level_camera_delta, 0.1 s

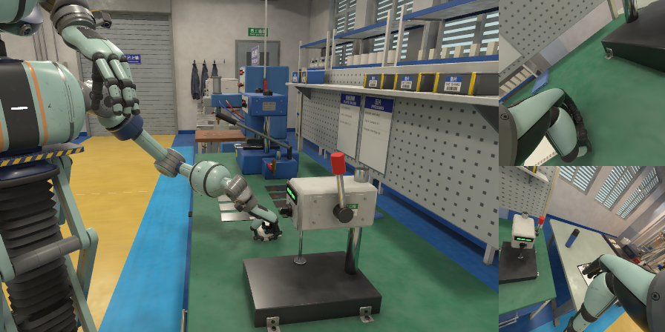R -242 52 561, 0 100 0, 81 0 -59, 96, tips 15 -12 123, 21 106 124, 4 106 125, -13 107 122. L 61 540 956, -1 100 0, -99 -1 -15, 6, tips 18 -31 107, 18 -60 108, 6 -44 72, -10 -40 64. Camera 538, 0 27 96, 100 -1 0

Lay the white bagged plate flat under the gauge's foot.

R500500500 L501484500500500500494t500497498i501505498m500500500r500500500
